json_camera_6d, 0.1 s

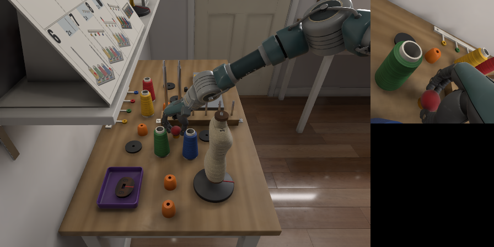R -33 24 834, 3 76 64, -90 -27 36, 32, tips 15 24 124, 23 70 125, 6 71 125, -10 41 58, -21 41 53. Base. Camera 591, -1 -77 -63
{"arm": {"position": [-0.033, 0.024, 0.834], "rotation": [-0.444, 0.586, -0.677, -0.895, -0.267, 0.356], "gripper": 0.032, "thumb": [0.015, 0.024, 0.124], "index": [0.023, 0.070, 0.125], "middle": [0.006, 0.071, 0.125], "ring": [-0.010, 0.041, 0.058], "little": [-0.021, 0.041, 0.053]}, "base": [0.000, 0.000, 0.000]}

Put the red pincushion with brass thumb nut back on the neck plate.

{"arm": {"position": [-0.028, 0.009, 0.812], "rotation": [-0.468, 0.578, -0.668, -0.883, -0.281, 0.375], "gripper": 0.017, "thumb": [0.016, 0.032, 0.123], "index": [0.023, 0.066, 0.124], "middle": [0.006, 0.066, 0.124], "ring": [-0.011, 0.041, 0.057], "little": [-0.021, 0.041, 0.051]}, "base": [0.000, 0.000, 0.000]}
